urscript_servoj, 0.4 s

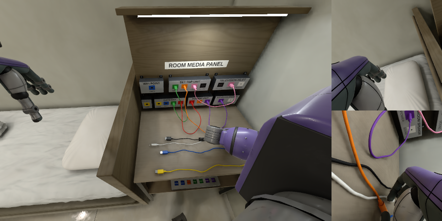R joints 4 56 -20 110 0 -107 73, 229 -494 815, -54 -40 -74, 54 -84 5, 12, tips 18 28 106, 17 66 108, 6 43 74, -10 40 66. L joints 98 45 -50 122 63 -107 61, 468 153 1187, 0 0 -100, -100 0 0, 96, tips 15 12 123, 21 -106 124, 4 -106 125, -13 -107 122. Torso joints 484. Base. Head -27 46. Camera 131 -36 1376, 62 -31 -72, -45 -89 0
servoj([0.0669, 0.9847, -0.3483, 1.9203, 0.0024, -1.8713, 1.2709]) # right
rq_move(223) # right
set_thumb([0.018, 0.028, 0.106]) # right
set_index([0.017, 0.066, 0.108]) # right
set_middle([0.006, 0.043, 0.074]) # right
set_ring([-0.010, 0.040, 0.066]) # right
servoj([1.7097, 0.7858, -0.8675, 2.1222, 1.0997, -1.8743, 1.0571]) # left
rq_move(0) # left
set_thumb([0.015, 0.012, 0.123]) # left
set_index([0.021, -0.106, 0.124]) # left
set_middle([0.004, -0.106, 0.125]) # left
set_ring([-0.013, -0.107, 0.122]) # left
set_torso([0.484])
set_base([0.000, 0.000, 0.0000])
set_head([-0.4669, 0.7987])

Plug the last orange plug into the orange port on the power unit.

servoj([0.0522, 0.9710, -0.3564, 1.8742, -0.0134, -1.8269, 1.2882]) # right
rq_move(221) # right
servoj([1.7107, 0.7838, -0.8685, 2.1218, 1.0990, -1.8757, 1.0580]) # left
